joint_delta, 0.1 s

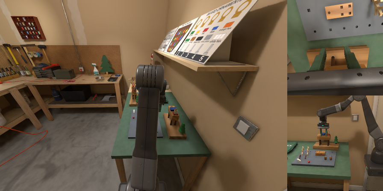R joints 9 36 70 0 73 82, 593 -148 206, 1 0 -100, 100 -2 1, 40. Torso joints 483. Base. Camera -77 -2 693, 88 -2 -47, -2 -100 0

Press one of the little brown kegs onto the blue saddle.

R455490560500451540500 B500500500
